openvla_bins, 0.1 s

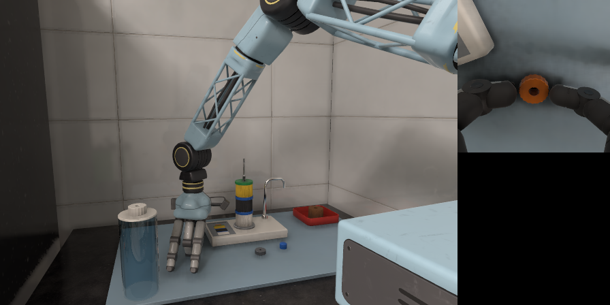R -99 282 870, 1 99 13, -14 13 -98, 32, tips 0 -29 158, 30 125 157, 0 26 160, -30 125 157. Camera 415, -1 -99 -13

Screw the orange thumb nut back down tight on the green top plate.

128 128 128 128 128 128 42 128 129 128 128 128 128 128 125 128 128 128 128
